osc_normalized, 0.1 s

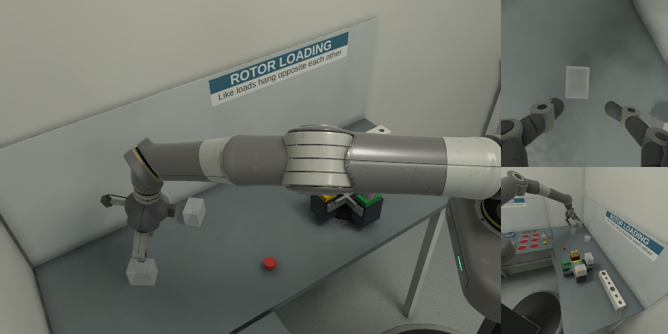R 844 -27 139, 25 -1 -97, 10 -99 4, 55, tips 0 -40 175, 30 123 159, 0 38 178, -30 125 157. Base. Camera 412 621 980, 17 -74 -65, -98 -17 -6

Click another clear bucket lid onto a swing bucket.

[0.042, 0.029, -0.072, 0.000, 0.000, 0.000, 0.28, 0.000, 0.000, 0.000, 0.000, 0.000, 0.000, 0.000, 0.000, 0.000, 0.000, 0.000, 0.000, 0.000, 0.000, 0.000]
